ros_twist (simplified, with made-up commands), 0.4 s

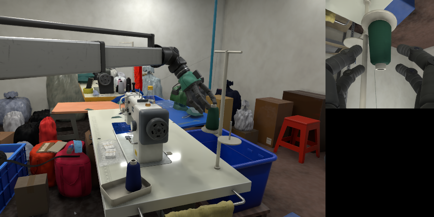R 974 412 225, 42 -54 -73, 79 61 1, 53, tips 19 -34 147, 18 34 146, -18 35 147, -18 -34 147. Camera 470 -332 427, 38 89 -24, 92 -39 3

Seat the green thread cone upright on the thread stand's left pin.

twist: {linear: {x: -0.051, y: 0.071, z: 0.087}, angular: {x: -0.39, y: -0.27, z: 0.00}}
gripper: {position: 0.053}
thumb: {thumb_x: 0.000, thumb_y: 0.000, thumb_z: 0.000}
index: {index_x: 0.000, index_y: 0.000, index_z: 0.000}
middle: {middle_x: 0.000, middle_y: 0.000, middle_z: 0.000}
ring: {ring_x: 0.000, ring_y: 0.000, ring_z: 0.000}
